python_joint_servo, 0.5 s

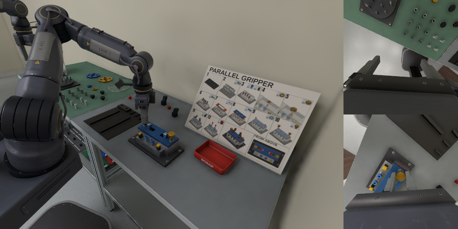R joints -37 66 -104 116 60 71 167, 351 -368 98, 0 0 -100, 93 36 0, 24. L joints -1 12 -3 94 -20 74 3, 434 297 230, 0 0 -100, 0 -100 0, 110. Torso joints 527. Base. Camera -172 -666 494, 80 28 -53, 35 -94 4
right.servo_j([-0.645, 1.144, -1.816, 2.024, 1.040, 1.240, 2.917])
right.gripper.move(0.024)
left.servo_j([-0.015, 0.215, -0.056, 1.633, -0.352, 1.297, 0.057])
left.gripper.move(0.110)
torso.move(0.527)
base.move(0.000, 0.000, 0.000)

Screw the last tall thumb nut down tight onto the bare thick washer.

right.servo_j([-0.648, 1.142, -1.821, 2.020, 1.034, 1.246, 2.928])
right.gripper.move(0.039)
left.servo_j([-0.015, 0.216, -0.056, 1.633, -0.352, 1.296, 0.057])
